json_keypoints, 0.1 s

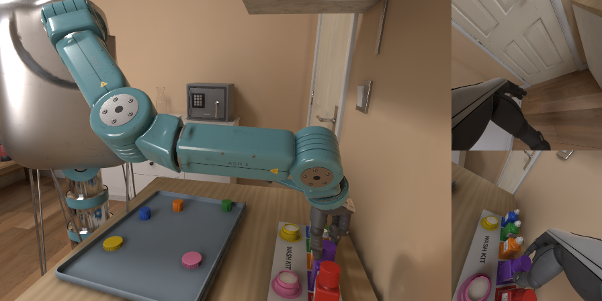R 451 -595 112, -1 0 -100, 96 30 -1, 25, tips 15 20 124, 15 75 126, 6 44 74. L 335 368 43, 0 0 -100, -100 0 0, 96, tips 15 12 123, 21 -106 124, 4 -106 125. Base. Camera 111 -915 419, 37 89 -28, 93 -38 2
{"right": {"points": [452.3, -595.3, 232.2, 429.6, -602.0, 112.5, 472.2, -588.9, 111.9], "thumb": [14.7, 19.6, 124.4], "index": [14.9, 74.6, 125.8], "middle": [5.9, 43.7, 74.1]}, "left": {"points": [335.4, 368.4, 163.4, 277.4, 368.4, 43.4, 393.4, 368.5, 43.4], "thumb": [15.2, 12.0, 123.1], "index": [21.2, -105.6, 124.2], "middle": [4.1, -106.2, 125.3]}, "base": [0.0, 0.0, 0.000]}

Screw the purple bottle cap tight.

{"right": {"points": [452.2, -596.0, 234.2, 433.6, -608.0, 114.2, 470.4, -583.4, 114.2], "thumb": [14.8, 19.4, 124.4], "index": [14.8, 74.8, 125.8], "middle": [5.8, 43.2, 73.6]}, "left": {"points": [335.6, 368.4, 163.6, 277.6, 368.5, 43.6, 393.6, 368.5, 43.6]}, "base": [0.0, -0.1, 0.000]}
